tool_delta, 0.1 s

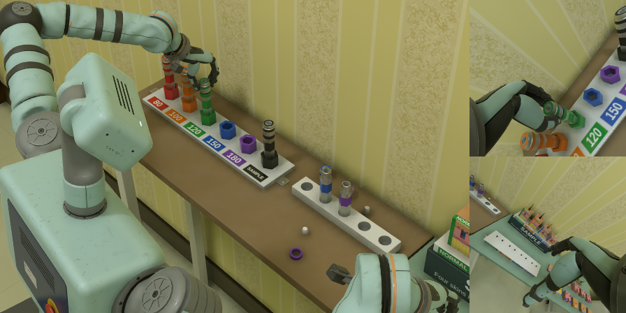R 207 908 633, 0 100 0, 82 0 57, 81, tips 13 -10 103, 18 89 104, 3 90 105. L -128 1111 1472, -1 100 0, -84 -1 -55, 20, tips 13 -23 104, 20 -56 105, 5 -54 104. Base. Camera 1237, -3 67 74, 100 5 0

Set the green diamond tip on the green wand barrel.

R500500500500500500500 L499498500500501543485t500490498i499507498m500503499 B500500500
